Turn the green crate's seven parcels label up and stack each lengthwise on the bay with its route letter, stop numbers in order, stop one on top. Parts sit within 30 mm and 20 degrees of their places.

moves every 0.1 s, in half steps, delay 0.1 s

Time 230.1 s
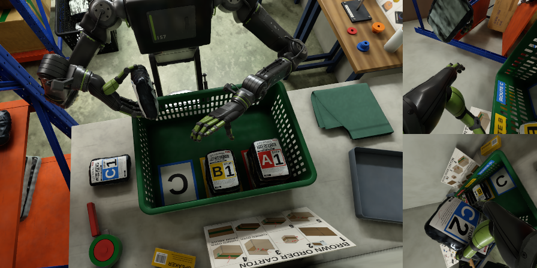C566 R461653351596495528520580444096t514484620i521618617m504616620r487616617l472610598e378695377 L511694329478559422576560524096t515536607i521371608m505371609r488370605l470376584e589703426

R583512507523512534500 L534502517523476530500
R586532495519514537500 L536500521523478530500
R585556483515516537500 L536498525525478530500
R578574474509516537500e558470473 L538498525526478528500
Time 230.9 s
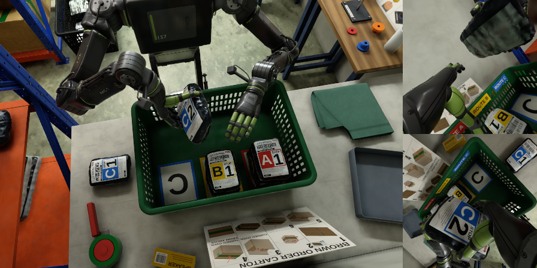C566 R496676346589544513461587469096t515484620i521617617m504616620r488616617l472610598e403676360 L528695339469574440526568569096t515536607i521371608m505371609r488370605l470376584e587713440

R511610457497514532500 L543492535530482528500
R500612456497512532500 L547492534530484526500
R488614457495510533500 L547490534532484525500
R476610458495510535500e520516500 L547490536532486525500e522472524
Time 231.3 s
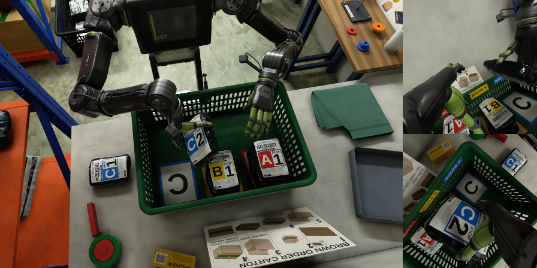C566 R499701336576565504438574473096t515484620i521617617m504616620r488616617l472610598e411680359 L538694347460578453503553585096t515536607i521371608m505371609r488370605l470376584e592709447

R464608459495510537500e520512500 L547490538532486525500
R459604461495508539500 L547492538534486525500
R453602466493506541500t500530505i499488505m500487503 L549490538536488525500
R451596470493506543500 L549490538534488525500
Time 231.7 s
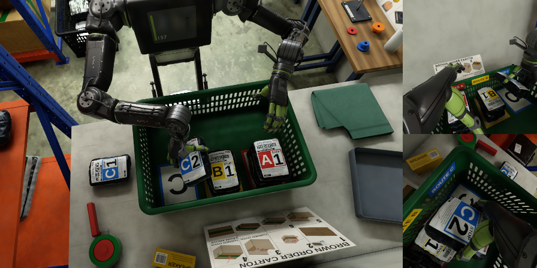C566 R493726326555583497419553475096t515484620i521617617m504616620r488616617l472610598e416684360 L549693355448579467484529594096t515536607i521371608m505371609r488370605l470376584e597702454

R456580480495506541500 L547492538534488523500
R463564485497506538500 L547492540534490523500
R471548486497504534500 L543492539530492522500
R475534486497504532500 L537492535526492520500
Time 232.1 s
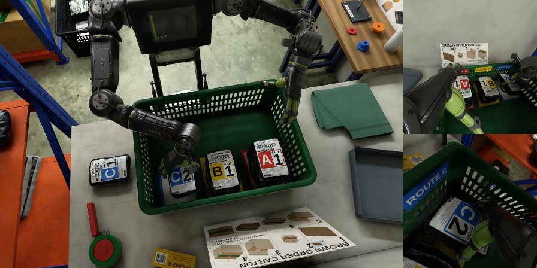C566 R483746320527596492406525477096t515484620i521618617m503616620r487615617l472610598e424688361 L559691364436574482473500596096t515536607i521371608m505371609r488370605l470376584e600696460

R479522486496504526500 L520494522517496513500
R481514488496504522500 L507496511
R487506493e526496502 L500496504502500500500
R494500498498502504500e514494501
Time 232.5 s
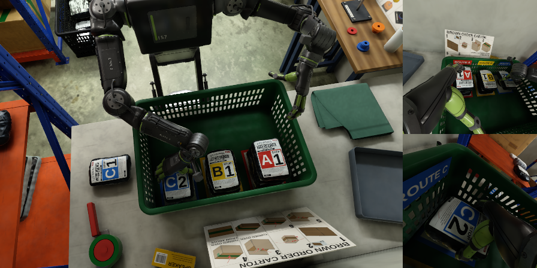C566 R478752317506599489402504480096t515484620i521617617m503616620r487615617l472610598e433689362 L565690369429569489470484594096t515536607i521371608m505371609r488370605l470376584e600694462

hold
hold
Rt498530505i500488504
hold
R496496502 L494498502
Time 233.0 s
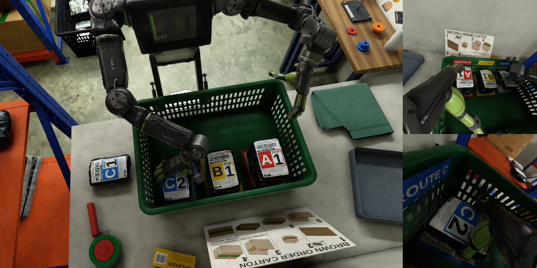C566 R477753316504599489402502481096t515484620i521617617m503616620r487615617l472610598e434689363 L565690369429569489470484594096t515536607i521371608m505371609r488370605l470376584e601693462

R494494502
L494496502
hold
hold
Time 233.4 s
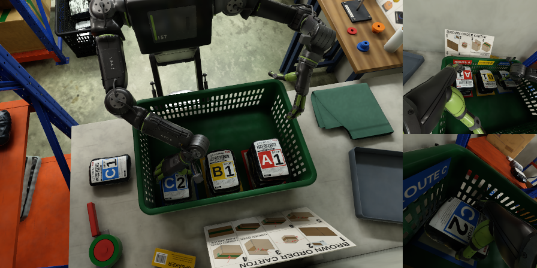C566 R477753316504599489402502481096t515484620i521617617m503616620r487615617l472610598e434688362 L565690369429569489470484594096t515536607i521371608m505371609r488370605l470376584e601693462

Rt497530505m501487503
R500504504
R500516506500498500500
R501524508
R499522508500498500500
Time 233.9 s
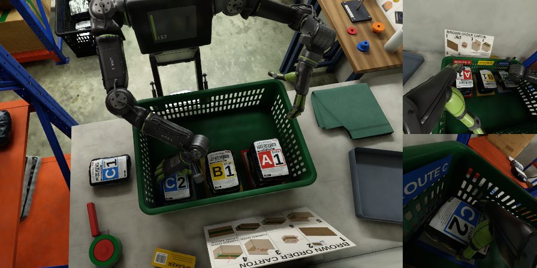C566 R477755317504599489402502480096t514484620i521617617m504616620r487615617l472610598e434690363 L565690369429569489470484594096t515536607i521371608m505371609r488370605l470376584e601693462

R498520506
R498518504
R498516504
R498514504500498498500
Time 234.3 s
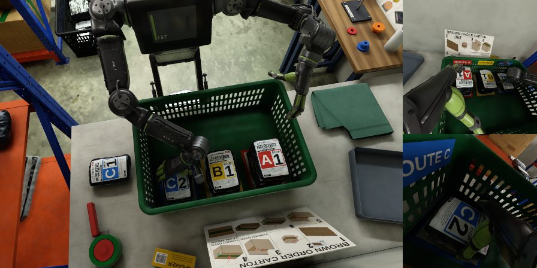C566 R478760318504599489402502479096t514484620i521617617m504616620r487615617l472610598e435692364 L564690369429569489470484594096t515536607i521371608m505371609r488370605l470376584e601693462

R498510502
hold
hold
R498508502
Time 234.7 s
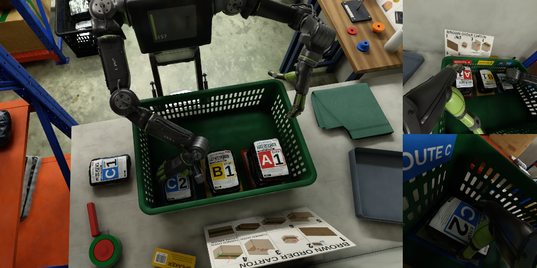C566 R478761318504599489402502478096t514484620i521617617m504616620r488615617l472610598e436693365 L564690369429569489470484594096t515536607i521371608m505371609r488370605l470376584e601693462

R498508502500500498500
R498510502t499515504i500495502m501493502r500496502
Rt501500500i501500500m500500501r500500501
Rt500498499i500502498m500502498r500502498l500502498 L498498500
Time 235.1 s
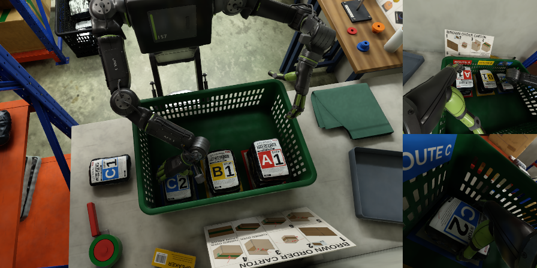C566 R478762318504599489402502479096t514483620i521618616m504616620r487616617l472610598e436693365 L564690369429569489470484594096t515536607i521371608m505371609r488370605l470376584e601693462

Rt500497498i500504497m500504497r500503497l500504497
Rt501492496i500510492m500510491r500510491l499513488
Rt505485488i500510492m500510491r500509493l498513487
Rt500488491i500505496m500507494r500508494l498508492
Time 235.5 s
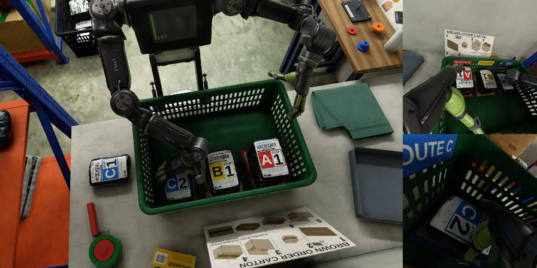C566 R478763318505599489402502478096t515475616i521626610m504624614r487623610l472618591e436694365 L565690369429569489470484594096t515536607i521371608m505371609r488370605l470376584e601693462

Rt499495494l499504495
Rt498499499l500501498
Ri500499501l500501499
Rt500499500
hold
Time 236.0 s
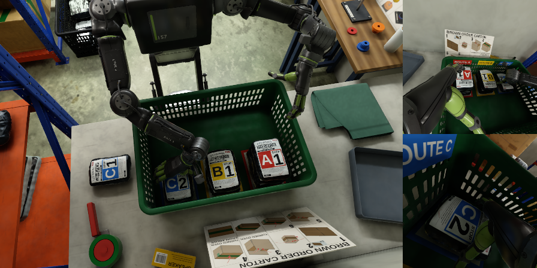C566 R478763318505599489402503478096t515466609i521628608m504629610r487629607l470623587e436694365 L565690369429569489470484594096t515536607i521371608m505371609r488370605l470376584e601693462

hold
R496464502500500502500t500502501m500499500r500498502l501498502
R496432502500500500500t500506504i500498502m500498501
R513422509503496486500t500502501i500499500m500499500e472462480
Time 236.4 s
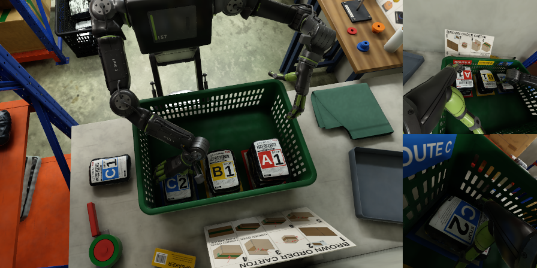C566 R478760318504599489402502478096t515466609i521628609m504628610r487628607l470623586e435693364 L565690369429569489470484594096t515536607i521371608m505371609r488370605l470376584e601693462

R532430517506490473500t500505503i500497501m500498501e466466483
R542430525505486465500t500508505i500496503m500497502e463476487
R543430531505486463500t500509506i500496503e463484491
R539426537505486465500i500497502e463484493
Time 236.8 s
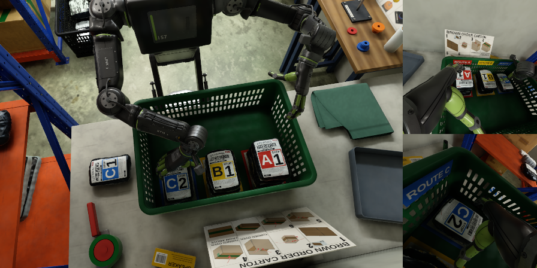C566 R484745321521597492406518473096t515473613i521624611m504626611r487627609l470622587e427686361 L565690369429569489470484594096t515536607i521371608m505371609r488370605l470376584e601693462

R536424543507484465500t500492495i500502499m500501500e465486495
R532418552507484465500e465484495
R527416556505484467500i500503499e466486497
R519414559506482469500
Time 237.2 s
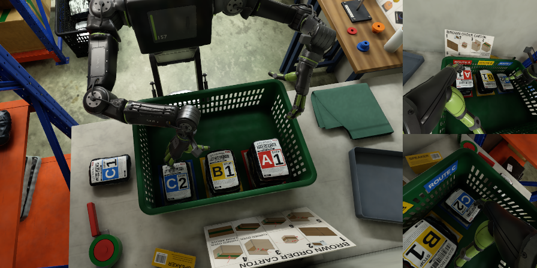C566 R493728331546589501417543464096t515471612i521624611m504625612r487627609l470622587e419683359 L565690369429569489470484594096t515536607i521371608m505371609r488370605l470376584e601693462

R513412561506482469500t500499500
R507412562506482471500
R501412562506482471500
R491412563504480474500e460472499
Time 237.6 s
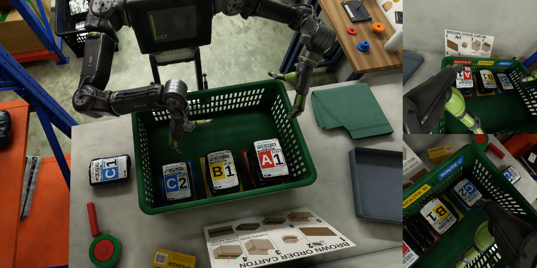C566 R498708344564576511434561456096t515468611i521625611m504626612r487627609l470622587e412680359 L565690369429569489470484594096t515536607i521371608m505371609r488370605l470376584e601693462

R485414563502478476500e456460500
R477414562500478476500e456468504
R469416563500478476500
R459418562498474478500
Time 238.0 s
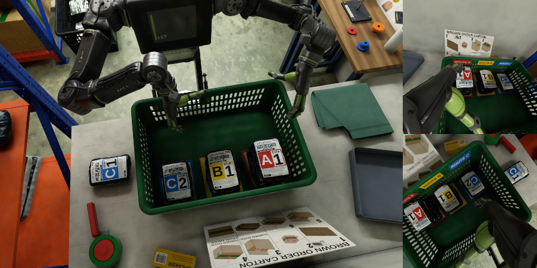C566 R495689358575563522454572449096t515468611i521625611m504626612r487627609l470622587e403674360 L565690369429569489470484594096t515536607i521371608m505371609r488370605l470376584e601693462

R451422558496472480500
R438428555492470481500
R428436550490470481500
R419448541489468483500
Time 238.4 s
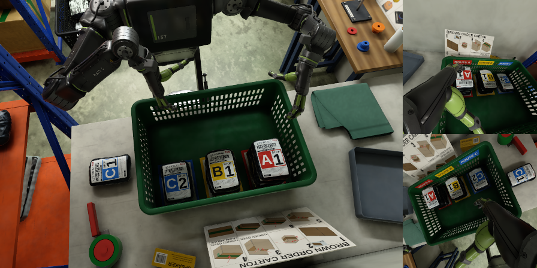C566 R485672371578552535476576439096t515468611i521625611m504626612r487627609l470622587e391671363 L565690369429569489470484594096t515536607i521371608m505371609r488370605l470376584e601693462

R416462531485466485500
R413480517481468490500
R414494507479470492500
R417510497480472496500
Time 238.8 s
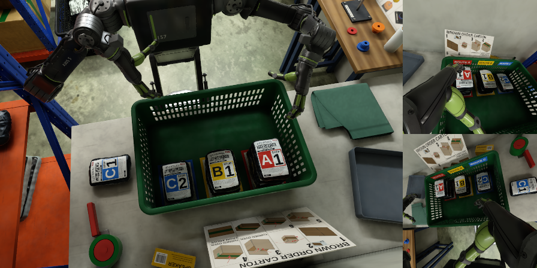C566 R467664378574549547500569428096t515468611i521625611m504626612r487627609l470622587e374674372 L564690369429569489470484594096t515536607i521371608m505371609r488370605l470376584e601693462

R425524488478474500500e439534563
R432536480476478502500e449532562
R438544475478480504500
R441554469477482508500
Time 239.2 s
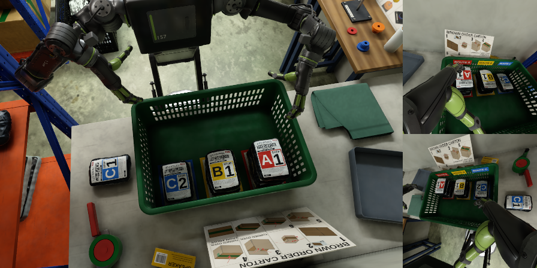C566 R450669375565556551516556419096t515468611i521625611m504626612r487627609l470622587e360680386 L564690369429569489470484594096t515536607i521371608m505371609r488370605l470376584e601693462

R445560460475484510500
R448568456475486514500
R450574450475486516500
R454578450477488516500e489518533
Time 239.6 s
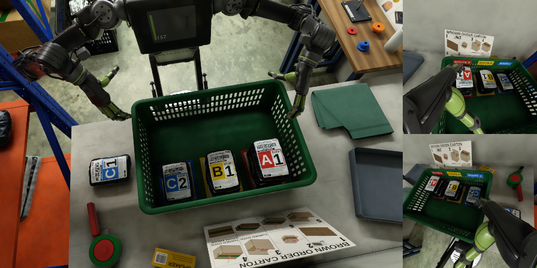C566 R438683366555568548523543413096t515468611i521625611m504626612r487627609l470622587e352684399 L564690369429569489470484594096t515536607i521371608m505371609r488370605l470376584e601693462

R458578449477492518500e496526524
R458580449478494520500e498522522
R458578449478494520500
R458580449478496522500
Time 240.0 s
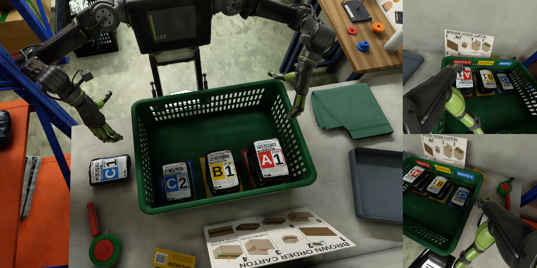C566 R428701354542582539525531408096t515468611i521625611m504626612r487627609l470622587e351688405 L564690369429569489470484594096t515536607i521371608m505371609r488370605l470376584e601693462

R456580451478498524500
R454582452478498526500
R452580454478498526500
R450578456478500528500
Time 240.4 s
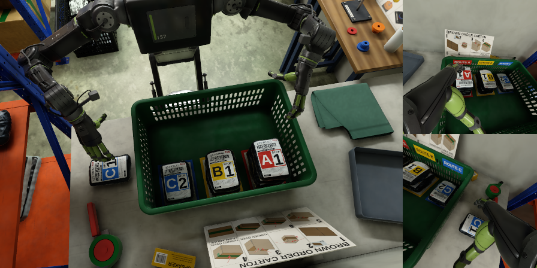C566 R418720343526593526523520405096t515468611i521625611m504626612r487627609l470622587e350691409 L564690369429569489470484594096t515536607i521371608m505371609r488370605l470376584e601693462

R448578458478502528500
R447574462478502528500
R447568468480500528500
R452560476482500526500
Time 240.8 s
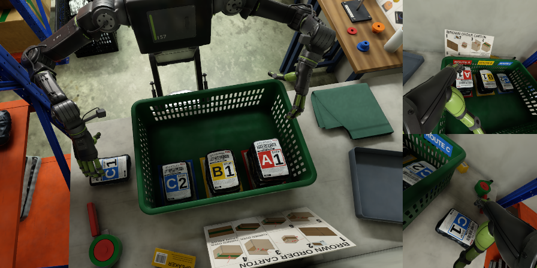C566 R406737333506599511520510402096t515468611i521625611m504626612r487627609l470622587e350694411 L564690369429569489470484594096t515536607i521371608m505371609r488370605l470376584e601693462

R462550483486500521500
R479528492491502513500
R494508498
hold
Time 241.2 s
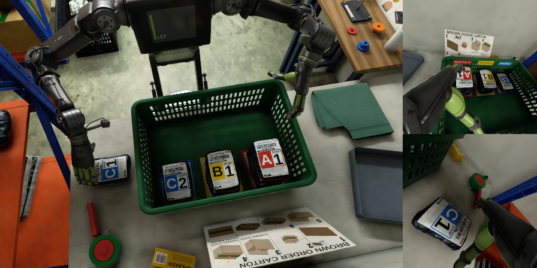C566 R397748328491600501519503402096t515468611i521625611m504626612r487627609l470622587e351697413 L564690369429570489470484594096t515536607i521371608m505371609r488370605l470376584e601693462

hold
hold
R500498500
hold
hold
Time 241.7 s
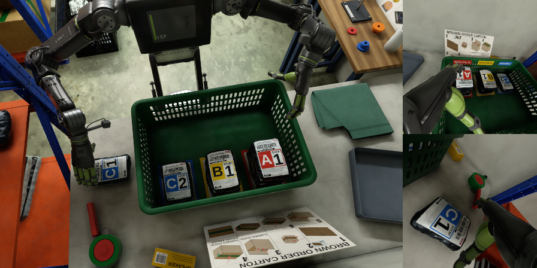C566 R397748328491600501518503402096t515468611i521625611m504626612r487627609l470622587e351697413 L564690369429569489470484594096t515536607i521371608m505371609r488370605l470376584e601693462

R500498502
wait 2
R508516501
R514536503
R516544505
R514542505
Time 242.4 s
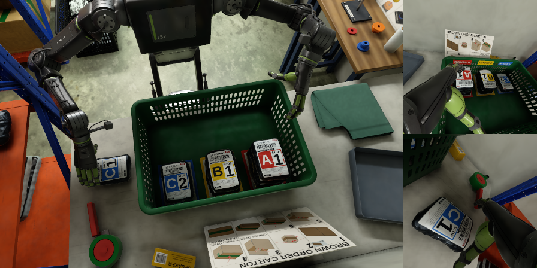C566 R399752328491600501518503402096t515468611i521625611m504626612r487627609l470622587e353700413 L564690369429569489470484594096t515536607i521371608m505371609r488370605l470376584e601693462

R510540503500500498500
R508536503
R506532503
R504528502
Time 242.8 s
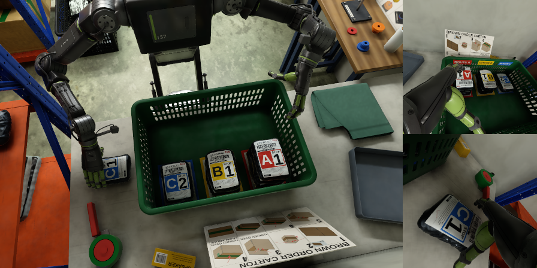C566 R401761329492600501518503402096t515468611i521625611m504626612r487627609l470622587e356705414 L564690369429569489470484594096t515536607i521371608m505371609r488370605l470376584e601693462

R502524502
R502520502
R500512504
hold
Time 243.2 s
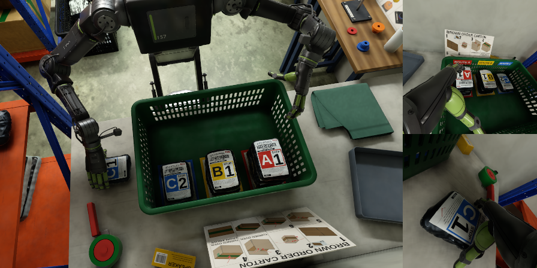C566 R402767329492600501518503402096t515468611i521625611m504626612r487627609l470622587e357708414 L564690369429569489470484594096t515536607i521371608m505371609r488370605l470376584e601693462

hold
hold
Rt500503503i500494505m500496504r500494504l501498502
Rt500506504
Rt500505503i500493505m500495504r500495504
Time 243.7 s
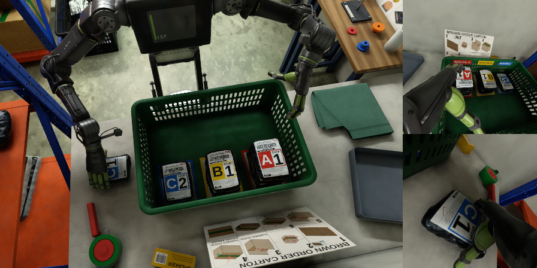C566 R402768329492600501518503402096t515469612i521623614m504624614r487623611l471621588e358708414 L564690369429569489470484594096t515536607i521371608m505371609r488370605l470376584e601693462

Ri500498501m500494504r500496503l500499502
Rm500495504r500496503
Rt500501501m500495504r500495503l501498503
Rt500502502m500495504r500495503l501496504
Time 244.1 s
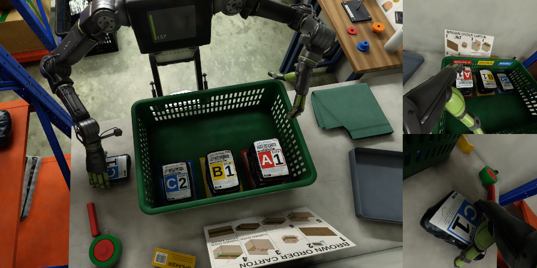C566 R402768329492600501518503402096t515474615i521620615m504617619r487618615l471619590e357708414 L564690369429569489470484594096t515536607i521371608m505371609r488370605l470376584e601693462

Rt500503502m500499500r500496503l501495505
Rt500504502r500496503l500495505
Rt500504502r500495503l500495504
Rt500503502r500500499l500495504
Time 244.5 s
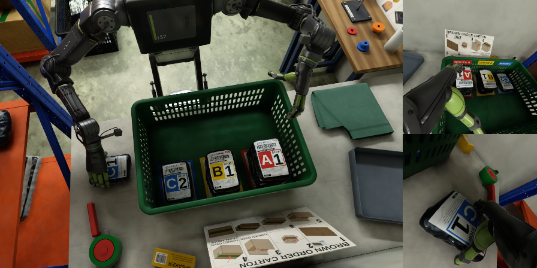C566 R402768329492600501518503402096t515478617i521620615m504616620r487613619l472613596e357708414 L564690369429569489470484594096t515536607i521371608m505371609r488370605l470376584e601693462

Rt500503502r500501499l500495503
Rt500503502l500496503
R500498500t500503501i500496502m500498501l500501500
Rt500515504i500490504m500494501r500498501
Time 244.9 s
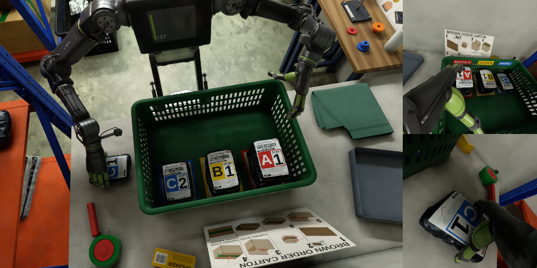C566 R402768329492600501518503402096t515480619i521620616m504616620r487613618l472608600e357708414 L564690369429569489470484594096t515536607i521371608m505371609r488370605l470376584e601693462

Rt501528506i500485506m500491502r500496501
Rt501531505i500485505m500491502
Ri500485506m500490503r500496501l499500500
Rt500530504
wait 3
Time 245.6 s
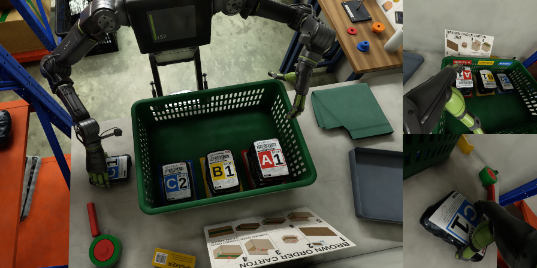C566 R402768329492600501518502402096t515486620i521616618m503614621r487612618l472606601e358709414 L564690369429569489470484594096t515536607i521371608m505371609r488370605l470376584e601693462

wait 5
Rt498528504i500483506m501488502r501495502
hold
hold
Rt498528503r500494502
hold
hold
hold
R500484500
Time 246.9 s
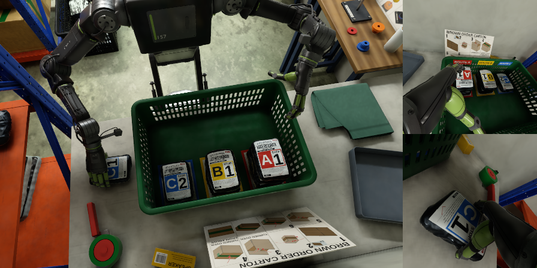C566 R402767329492600501518503402096t515486621i521617617m504614621r487613618l472607601e358708414 L564690369429569489470484594096t515536607i521371608m505371609r488370605l470376584e601693462

R500466500
R500446496500498502500
R503430490500496502500t498527503r501493502
R508416475500492504500
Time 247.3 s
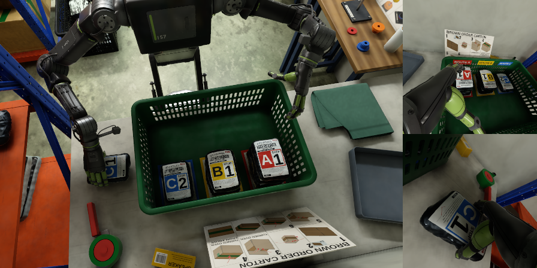C566 R402760328491600502519503402096t516486621i521617618m504614621r487613618l472607601e356706413 L564690369429569489470484594096t515536607i521371608m505371609r488370605l470376584e601693462

R509406461499486508500
R511398457499480508500
R509396461501476508500
R509392467498472506500
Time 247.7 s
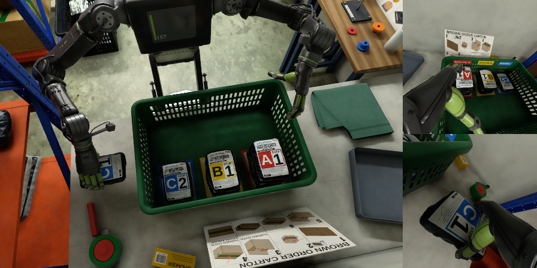C566 R404740320485599500531504405096t516486621i521617618m504614621r488613618l472607601e357701405 L564690369429570489470484594096t515536607i521371608m505371609r488370605l470376584e601693462

R512392475497470506500
R522394480496466504500
R535402485498464504500
R548418492498464502500
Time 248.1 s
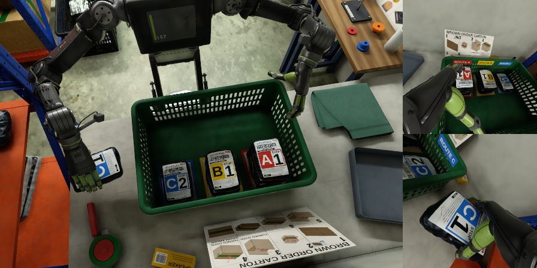C566 R407720314481598494550505413096t516486621i521617618m504614621r488613618l472607601e360695395 L564690369429570489470484594096t515536607i521371608m505371609r488370605l470376584e601693462

R558436497498462502500
R566454503500462502500t497526503r500492503
R577466506500462500500
R581478507500464500500
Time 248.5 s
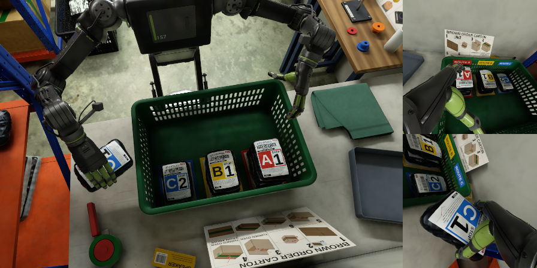C566 R421706313482598488574506433096t515486621i521617618m504614621r488613618l472607601e367692384 L564690369429570489470484594096t515536607i521371608m505371609r488370605l470376584e601693462

R587486507502464500500
R589494509502462500500
R589502509502464500500
R593510512504462498500
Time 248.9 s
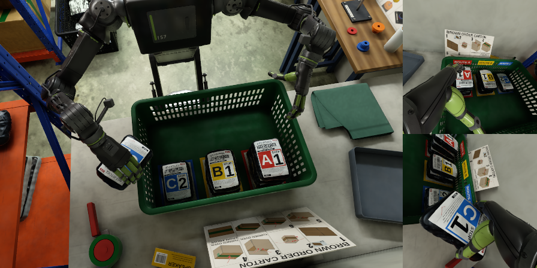C566 R440704314485598484590507457096t515486621i521617618m504614621r488613618l472607601e377692376 L564690369429570489470484594096t515536607i521371608m505371609r488370605l470376584e601693462

R589518511506464498500r500491503
R587528511506464498500
R587540509506462498500
R581554507506464496500
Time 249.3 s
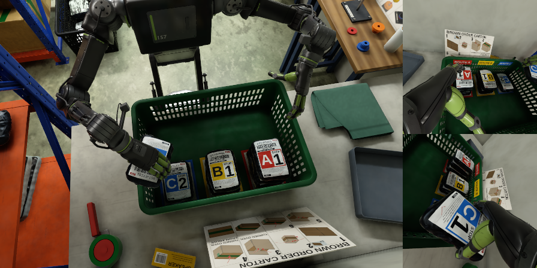C566 R461710316490598485598507484096t515486621i521617618m504614621r487613618l472607601e390694369 L565690369429569489470484594096t515536607i521371608m505371609r488370605l470376584e601693462

R566564503508466495500
R546572498508470495500
R530576494506476496500
R513572485506484496500
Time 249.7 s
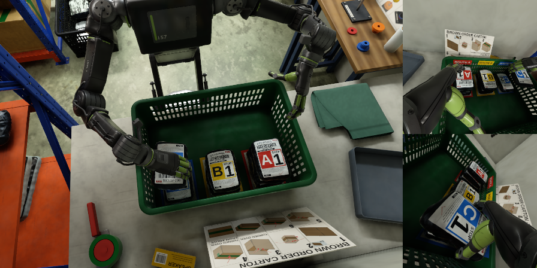C566 R475725316496599488599505509096t515486621i521617618m504614621r487613618l472607601e402698367 L565690369429569489470484594096t515536607i521371608m505371609r488370605l470376584e601693462

R504562478504488496500
R500554478502492498500
R499544482500496498500
R497524490500498498500t496525503r501490503
